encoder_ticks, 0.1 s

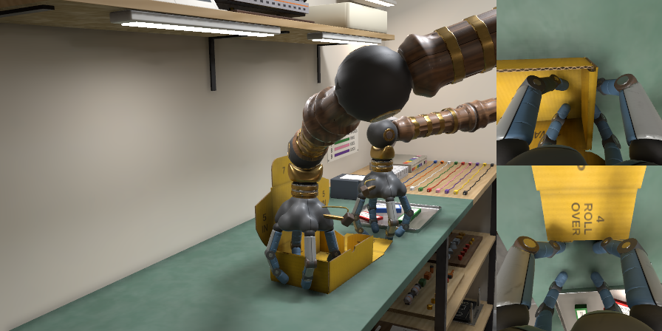R joints 50 60 -99 94 59 -85 99, 663 -237 19, 0 -2 -100, 63 -78 1, 79, tips 0 -49 179, 47 1 178, 0 50 179, -49 0 179. L joints 34 73 -108 84 71 -74 5, 714 172 23, 1 8 -100, -63 78 6, 60, tips 0 40 179, 40 -1 179, 0 -39 179, -40 0 179. Torso joints 479. Base. Camera 202 1202 472, 52 -84 -17, -85 -53 -3
2620,2732,919,3116,2715,1086,3172,79,0,-49,179,47,1,178,0,50,179,-49,0,179,2432,2882,814,3002,2853,1206,2110,60,0,40,179,40,-1,179,0,-39,179,-40,0,179,479,0,0,2048

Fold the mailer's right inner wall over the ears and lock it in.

2634,2720,933,3118,2733,1105,3144,79,0,-49,179,50,0,179,0,50,179,-49,0,179,2428,2879,810,2998,2848,1207,2115,65,0,39,179,45,-4,181,1,-45,181,-40,0,179,478,0,0,2047
